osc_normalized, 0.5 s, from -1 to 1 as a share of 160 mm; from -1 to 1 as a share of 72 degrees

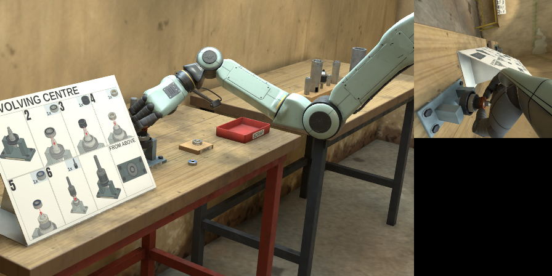R 789 91 924, 67 0 -74, 5 100 5, 15, tips 22 31 129, 23 78 131, 8 53 89, -13 49 79. Camera 74 1704 1500, 29 -90 -32, -94 -33 7

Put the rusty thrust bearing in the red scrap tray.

[0.000, -0.002, 0.051, 0.000, 0.000, 0.000, 0.84, 0.000, 0.010, -0.006, -0.004, -0.011, -0.010, 0.000, 0.001, -0.029, -0.001, 0.003, -0.020]
